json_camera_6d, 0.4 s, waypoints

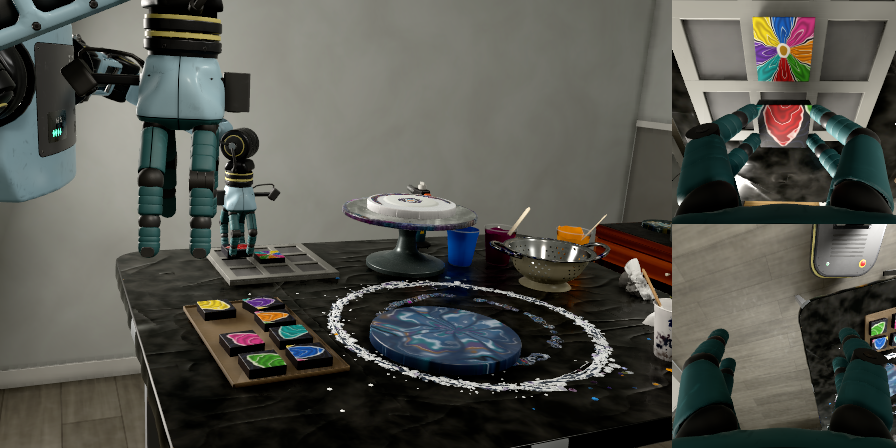R -128 -3 562, -6 97 23, -14 -23 96, 112, tips 19 -66 131, 19 66 131, -19 66 131, -19 -66 131. L -214 47 1463, -6 97 23, 39 24 -89, 51, tips 19 34 131, 19 -34 131, -19 -34 131, -19 34 131. Base. Camera 440, 6 -97 -23
{"right": {"position": [-0.128, -0.003, 0.562], "rotation": [-0.989, -0.025, -0.146, -0.136, -0.234, 0.963], "gripper": 0.112, "thumb": [0.019, -0.066, 0.131], "index": [0.019, 0.066, 0.131], "middle": [-0.019, 0.066, 0.131], "ring": [-0.019, -0.066, 0.131]}, "left": {"position": [-0.214, 0.047, 1.463], "rotation": [0.918, -0.040, 0.394, 0.391, 0.236, -0.890], "gripper": 0.051, "thumb": [0.019, 0.034, 0.131], "index": [0.019, -0.034, 0.131], "middle": [-0.019, -0.034, 0.131], "ring": [-0.019, 0.034, 0.131]}, "base": [0.000, 0.000, 0.000]}

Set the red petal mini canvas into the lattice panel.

{"right": {"position": [-0.129, -0.003, 0.561], "rotation": [-0.989, -0.024, -0.146, -0.136, -0.235, 0.963], "gripper": 0.112, "thumb": [0.019, -0.066, 0.131], "index": [0.019, 0.066, 0.131], "middle": [-0.019, 0.066, 0.131], "ring": [-0.019, -0.066, 0.131]}, "left": {"position": [-0.213, 0.063, 1.467], "rotation": [0.922, -0.035, 0.386, 0.383, 0.234, -0.894], "gripper": 0.036, "thumb": [0.019, 0.026, 0.130], "index": [0.019, -0.021, 0.129], "middle": [-0.019, -0.021, 0.129], "ring": [-0.019, 0.022, 0.129]}, "base": [0.001, -0.001, -0.001]}
